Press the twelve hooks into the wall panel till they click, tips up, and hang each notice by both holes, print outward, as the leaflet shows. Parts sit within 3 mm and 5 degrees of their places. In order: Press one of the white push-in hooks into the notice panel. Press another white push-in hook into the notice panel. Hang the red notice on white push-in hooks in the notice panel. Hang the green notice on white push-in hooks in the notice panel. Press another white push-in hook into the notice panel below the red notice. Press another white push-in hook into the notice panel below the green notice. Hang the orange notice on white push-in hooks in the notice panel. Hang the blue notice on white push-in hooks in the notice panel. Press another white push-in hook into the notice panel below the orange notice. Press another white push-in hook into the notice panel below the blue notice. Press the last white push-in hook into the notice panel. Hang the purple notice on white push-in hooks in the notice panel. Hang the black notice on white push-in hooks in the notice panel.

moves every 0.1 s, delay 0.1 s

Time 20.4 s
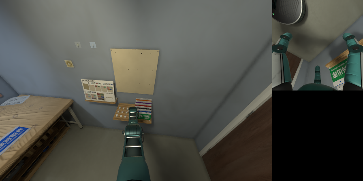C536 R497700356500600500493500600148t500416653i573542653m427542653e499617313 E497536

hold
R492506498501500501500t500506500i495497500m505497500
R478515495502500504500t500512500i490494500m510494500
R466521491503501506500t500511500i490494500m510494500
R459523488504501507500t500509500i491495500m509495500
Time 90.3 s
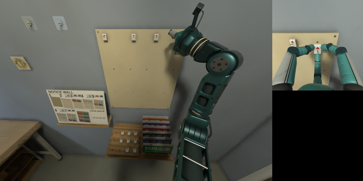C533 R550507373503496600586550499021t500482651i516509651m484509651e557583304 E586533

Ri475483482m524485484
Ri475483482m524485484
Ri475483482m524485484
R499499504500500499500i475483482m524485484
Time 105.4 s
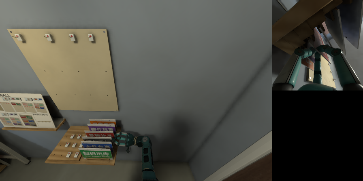C533 R461666345402479502518415451000t500493652i509505652m495503651e518645271 E586533

R500468501t500528479i465480467m531482470
R500458502t500522485i470483476m525485478
R500452504499500501500t500523484i470482475m526485477
R500449504498499501500t500526482i467481471m529483473
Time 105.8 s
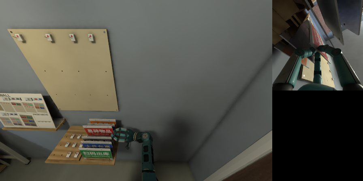C533 R461651345402479502517414451000t500494652i509505653m495503651e518646270 E586533

R500447501t500525483i467481472m529484475
R499446499499500501500t500522486i471483477m525486479
R496448500498500501500
R491449503497499500500
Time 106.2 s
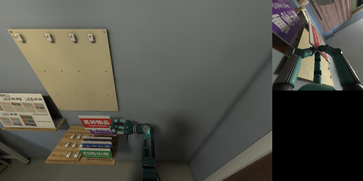C533 R461628346402479503518413453000t500493652i509505653m495503651e518645272 E586533

R485450507496499501500
R480452509496499501500
R476454509496498501500
R474455508496498502500
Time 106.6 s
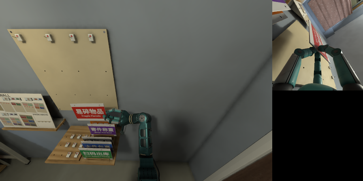C533 R454607349402479503518411459000t500493652i509505653m495503651e515638282 E586533

R473455507495499502500
R472455507495499501500
R472456506495499501500
R472456506495499501500
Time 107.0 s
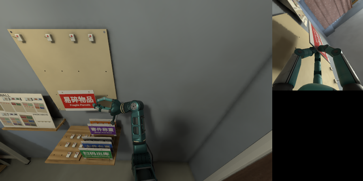C533 R442587352403477502521408466000t500493652i509505653m495503651e509628293 E586533

R472456505495500501500
R472456504495500501500
R472455503495500501500
R472455502495500501500
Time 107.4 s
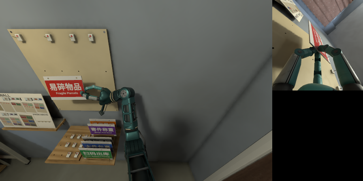C533 R429568354403476503522406474000t500493652i509505653m495503651e501614302 E586533

R472456501494501501500
R472455500494501501500
R473455499494501501500
R473455499494501500500
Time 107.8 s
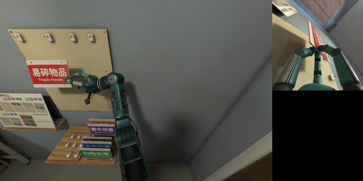C533 R417548354403475506523404482000t500493652i509505653m495503651e491598307 E586533

R473455499494502500500
R474455499494502501500t500523484i469482475m526485477
R476458501495502501500t500522485i470483476m526485478
R480464503496502501500t500525483i468481473m528484475
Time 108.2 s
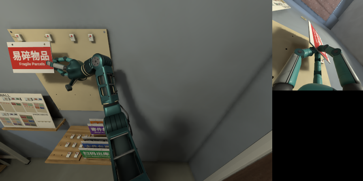C533 R405529354403476510523403490000t500493652i509505653m495503651e483579308 E586533

R489479509497501501500t500527480i465480468m531482471
R498493513t500530478i462478464m533481467
R502500510t500528480i464479467m531482470
Rt500522485i470483476m526485478
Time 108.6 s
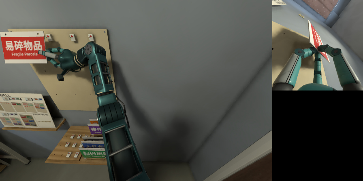C533 R401521358404476512524403493000t500494652i509505653m495503651e480565307 E586533

R500500500500501500500t500521486i471483477m525486479
hold
hold
R499502504500499501500
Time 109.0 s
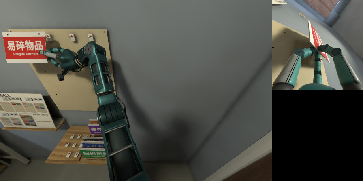C533 R401521359404476513524403493000t500494652i509505653m495503651e480564307 E586533

R498505509499499501500t500522486
R499505510499499501500
R500503508
R500503507
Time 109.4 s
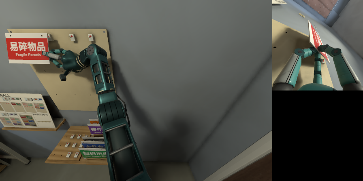C533 R400523362404475511525403494000t500494652i509505653m495503651e481562307 E586533

R500503507
R500503507
R501503507
R501503506
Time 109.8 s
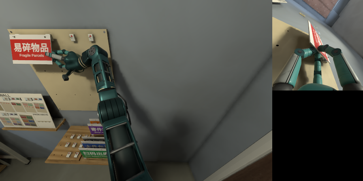C533 R400524365404474511525403494000t500494652i509505653m495503651e482559307 E586533

R500502505
hold
hold
hold
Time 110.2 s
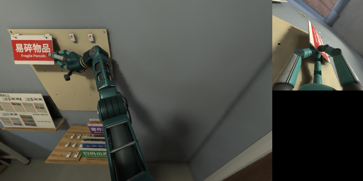C533 R400525367404474511525403494000t500493652i509505653m495503651e482557307 E586533

hold
Rt500519488i474485480m522487482
Rt500507494i486492490m510494492
Rt500493499i501501497m495503499
Rt500489501i507504500m490506502
Rt500488502i507504501m488507503
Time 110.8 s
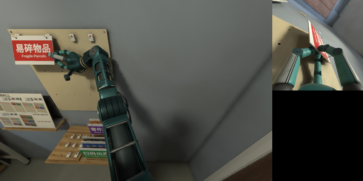C533 R400525367404475511525403494004t500490651i511506651m493504650e482557307 E586533

Rt500491501i506504501
Rt500498500i502501500m497502500
hold
R500500499502503498500t500502500
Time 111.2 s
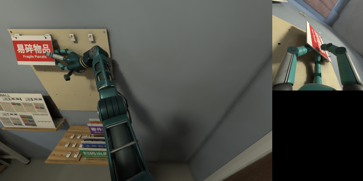C533 R400525367404474511525403494022t500480652i517510652m483510653e482557307 E586533

R500500499505508496500
R499500499507512494500
R499501501508514494500
R499501503509514495500
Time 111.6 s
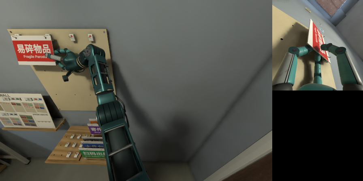C533 R400525367405480522517403484021t500482652i516509652m484509652e480563307 E586533

R499502504509514495500
R499502505510514496500
R499502506510514496500
R499501506510514497500
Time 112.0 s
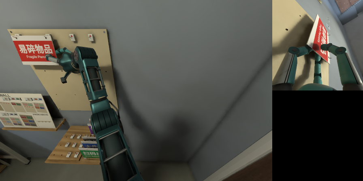C533 R400526369409482537507405469021t500482652i516509652m484509652e474570305 E586533

R498500505511515498500
R501501504509512498500
R507501502
R514500500
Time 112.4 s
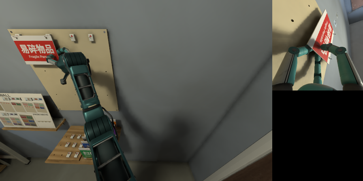C533 R401527372418478552494411455021t500482652i516509652m484509652e469576301 E586533

R518499498
R520500492
R522500483
R524509482501498500500
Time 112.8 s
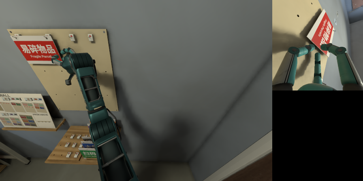C533 R407527371418478553495411455021t500482652i516509652m484509652e472580302 E586533

R527526489501495500500
R529540496501493500500
R530545499501492500500
R529546498502492500500
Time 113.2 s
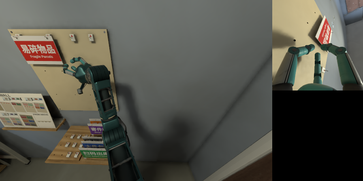C533 R420539365414478547498412453021t500482652i516509652m484509652e480593304 E586533

R528545496502492501500
R527545495501492501500
R527545496501493500500
R527546496501493500500
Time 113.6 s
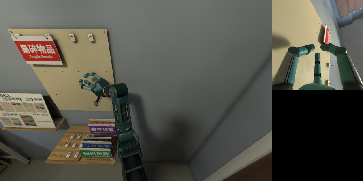C533 R432559364410476536504413452021t500482652i516509652m484509652e494611302 E586533

R527546494501493500500
R526546493501494501500
R526545492501494501500
R526545490501494500500
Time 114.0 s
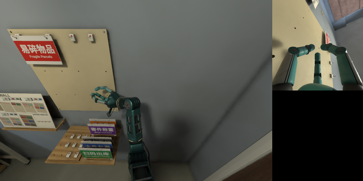C533 R444579361407475527509413451021t500482652i516509652m484509652e505626294 E586533

R526545490501495500500
R525546489500495501500
R524545488500495501500
R524545486500496501500
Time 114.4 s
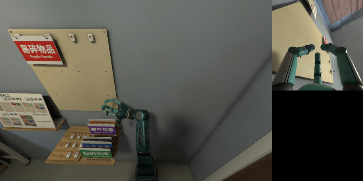C533 R454597357406474520513414451021t500482652i516509652m484509652e513637284 E586533

R523545485501496501500
R522545484501496501500
R521546483500496501500
R519546482500496502500
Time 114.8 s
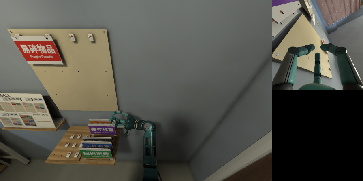C533 R465619349405472514518415451021t500482652i516509652m484509652e519644273 E586533

R516546480500497502500
R513546479500497501500
R511546478500497501500
R508547476500497501500
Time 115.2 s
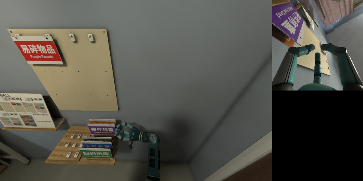C533 R472639340405470509523415452021t500482652i516509652m484509652e521649263 E586533

R505546474500498502500
R501545472500498502500
R499544471500498501500
R496541471500498501500
